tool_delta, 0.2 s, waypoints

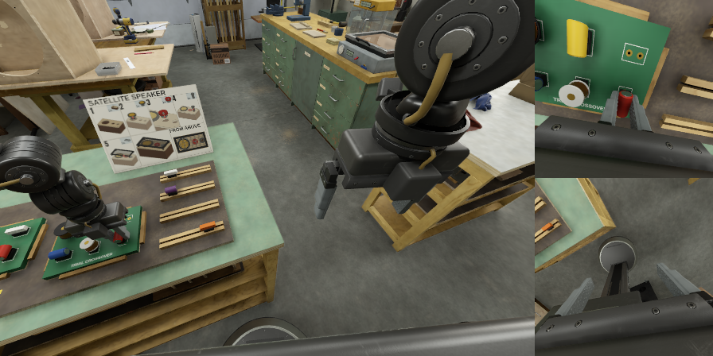R 136 241 160, 0 100 0, 100 0 8, 110. L -422 532 253, -1 100 0, 94 0 33, 20. Base. Camera 585, 0 75 67, 100 0 0

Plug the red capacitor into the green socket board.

R501499500500500500500 L500500518500499500480 B500500500
